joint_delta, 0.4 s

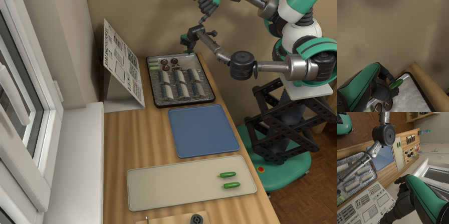R joints 124 10 -59 73 84 -98 -56, 535 32 419, 70 -22 -69, -16 88 -44, 72, tips 15 -12 123, 15 105 124, 6 43 74, -10 40 66, -21 40 59. L joints 95 -4 -85 63 91 -49 -20, 537 -240 66, 11 -9 -99, -14 98 -11, 6, tips 16 -32 124, 16 -60 126, 7 -45 63, -10 -43 56, -22 -42 51. Torso joints 183. Base. Camera 669 1104 890, -1 -72 -70, -100 1 0

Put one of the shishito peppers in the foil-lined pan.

L495498498498495508500494t501489497i502511497m500500500r500500500l500500500 B500500500
